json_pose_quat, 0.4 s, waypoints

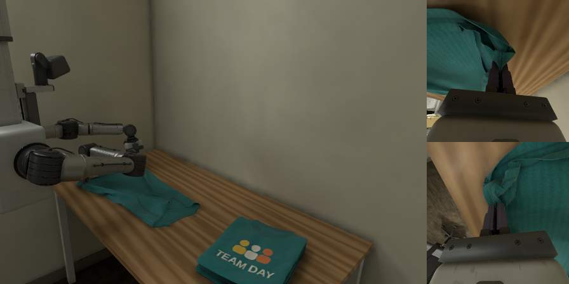R 363 151 42, -11 24 -96, 97 -17 -15, 3. L 689 129 79, 4 -25 -97, 93 -35 13, 4. Base. Camera -346 -1194 690, 77 57 -29, 60 -80 3
{"right": {"position": [0.363, 0.151, 0.042], "rotation": [0.129, -0.765, -0.629, -0.036], "gripper": 0.003}, "left": {"position": [0.689, 0.129, 0.079], "rotation": [0.117, 0.819, 0.560, -0.055], "gripper": 0.004}, "base": [0.000, 0.000, 0.000]}

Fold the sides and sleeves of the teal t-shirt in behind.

{"right": {"position": [0.354, 0.153, 0.034], "rotation": [0.126, -0.765, -0.631, -0.033], "gripper": 0.028}, "left": {"position": [0.695, 0.130, 0.071], "rotation": [0.175, 0.802, 0.558, -0.121]}}
